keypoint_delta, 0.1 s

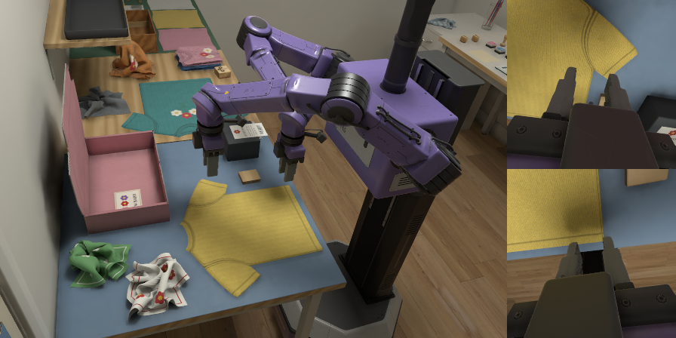R 159 825 967, 0 100 0, -34 0 94, 30. L -65 763 906, 0 100 0, -29 1 96, 39. Base. Camera 896, 5 64 76, 100 -7 0

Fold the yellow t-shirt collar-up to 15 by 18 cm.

R505506500499499501502499502 L494536531499499496496500505 B500500500
